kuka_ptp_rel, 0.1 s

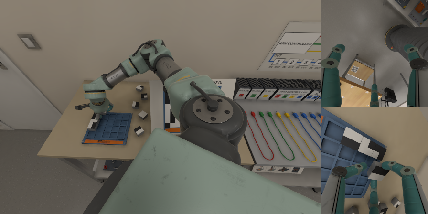R joints 80 49 -106 98 -146 74 -71, 567 -317 82, 37 -13 -92, 35 -90 26, 42, tips 0 -29 146, 26 13 146, -27 13 146. L joints -8 127 15 117 -82 93 -87, 354 384 407, 0 0 -100, 0 -100 0, 142, tips 0 82 147, 71 -41 147, -71 -41 147. Torso joints 489. Base. Head -62 50. Camera 62 -67 670, 30 -56 -77, -88 -48 0

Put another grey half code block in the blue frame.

R: PTP_REL {A1 -0.87, A2 -0.50, A3 0.04, A4 -0.80, A5 -0.38, A6 -0.66, A7 0.45}
R: GRIP(27.7)
